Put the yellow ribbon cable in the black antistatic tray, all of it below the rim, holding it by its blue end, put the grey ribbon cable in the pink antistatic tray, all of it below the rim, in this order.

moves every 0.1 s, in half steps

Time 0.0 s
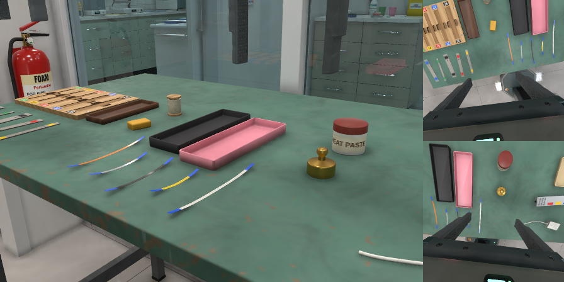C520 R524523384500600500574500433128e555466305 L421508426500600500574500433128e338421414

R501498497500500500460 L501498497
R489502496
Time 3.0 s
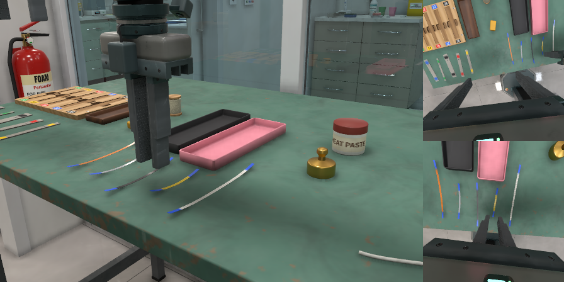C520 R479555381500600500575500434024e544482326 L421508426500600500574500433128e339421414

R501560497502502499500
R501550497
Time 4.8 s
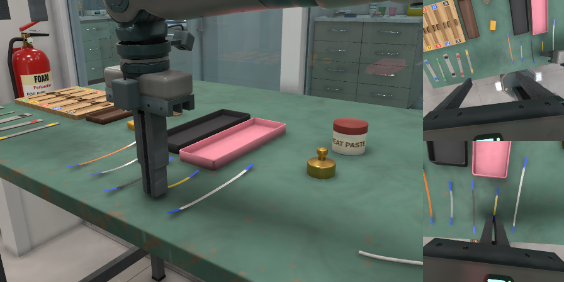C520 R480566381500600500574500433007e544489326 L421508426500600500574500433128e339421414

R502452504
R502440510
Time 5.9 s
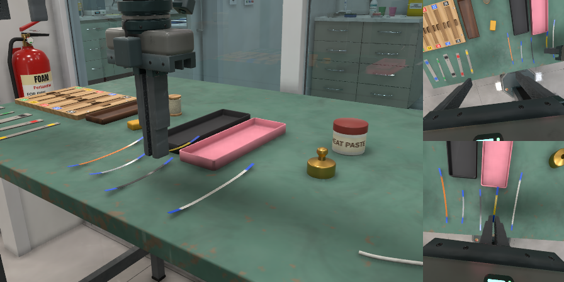C520 R480554387500600500575500434007e541482328 L421508426500600500574500433128e339421414

R507494602500494500500
R509494620503494501500
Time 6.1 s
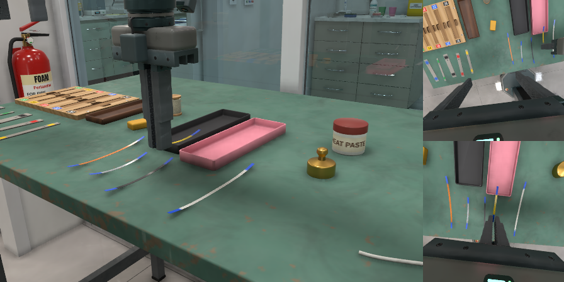C520 R481554395500600499576500435007e537482332 L421508426500600500574500433128e339421414

R512494628503494501500
R513494630502494499500
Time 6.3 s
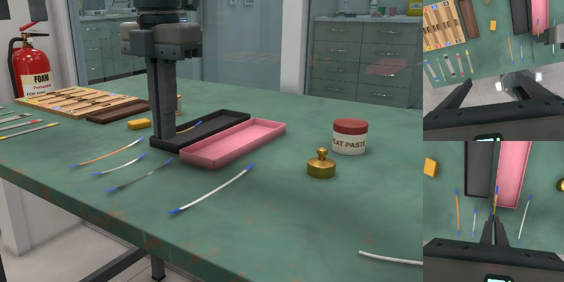C520 R481553404499600499577500436007e532482338 L421508427500600500574500433128e339421414

R511500626502494499500
R509516612
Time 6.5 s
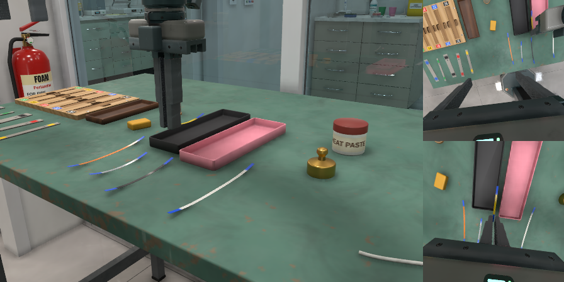C520 R483553418499600499578500438007e524483344 L421508426500600500574500433128e339421414

R510534592504496498500
R507548562
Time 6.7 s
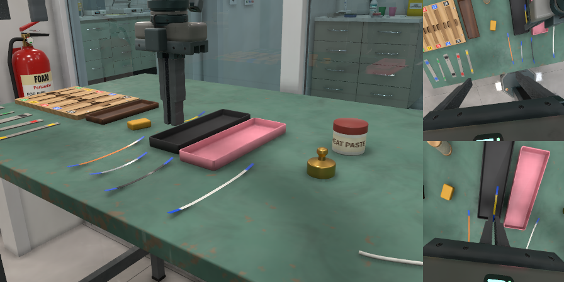C520 R483555425499600499579500438007e516485348 L421508426500600500574500433128e339421414

R505554537
R503548516
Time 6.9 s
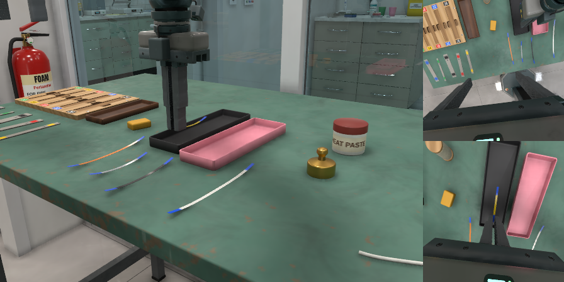C520 R484560431499600499579500439007e512488351 L421508427500600500574500433128e339421414

R502536506
R502520499
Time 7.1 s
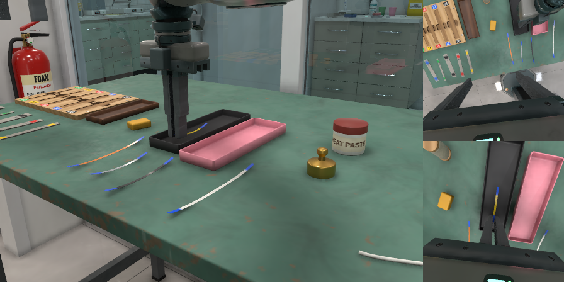C520 R484564432500600500579500439007e511490351 L421508426500600500574500433128e339421414

hold
hold
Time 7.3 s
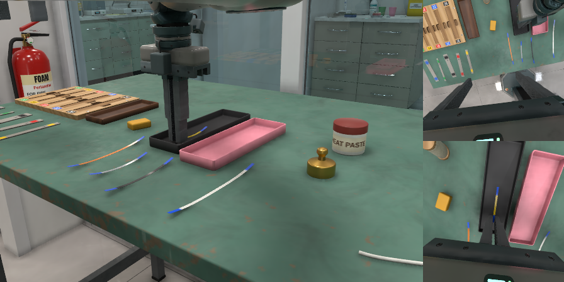C520 R484565432500600500579500439007e511491351 L421508426500600500574500433128e339421414

hold
R501498497500500500503
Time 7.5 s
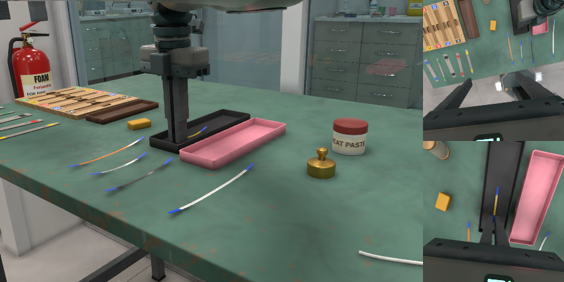C520 R484565432500600500579500439007e511491351 L421508426500600500574500433128e339421414

hold
hold
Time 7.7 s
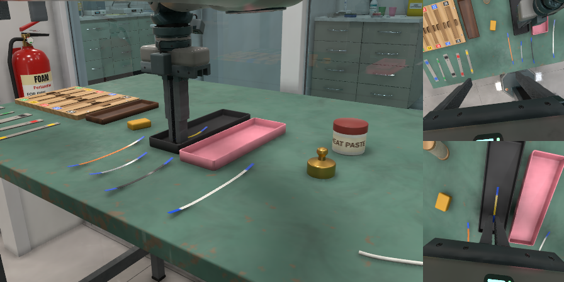C520 R484566432500600500579500439007e511491351 L421508426500600500574500433128e339421414

hold
hold
